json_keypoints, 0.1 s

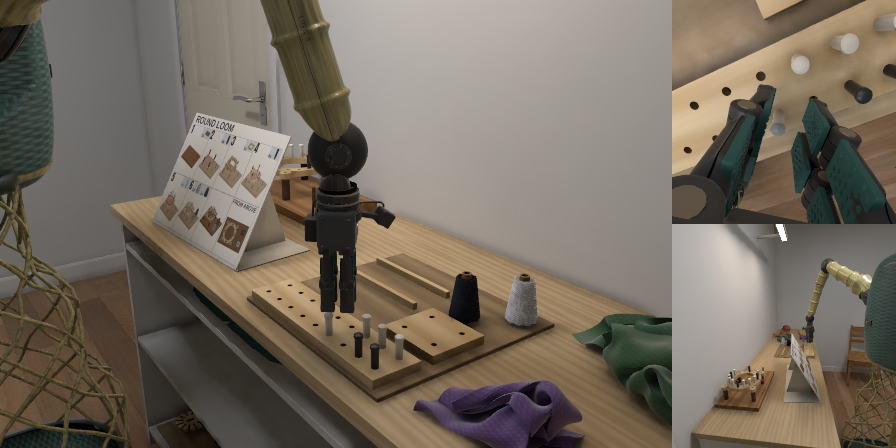R 425 -726 93, 0 0 -100, -66 -75 0, 26. Base. Camera -97 -1460 521, 55 77 -33, 81 -58 -1
{"arm": {"points": [425.1, -726.0, 213.3, 440.0, -708.3, 93.3, 409.5, -742.9, 93.2]}, "base": [0.0, 0.0, 0.000]}

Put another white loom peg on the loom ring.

{"arm": {"points": [425.0, -725.8, 199.5, 439.9, -708.0, 79.5, 409.4, -742.6, 79.5]}}
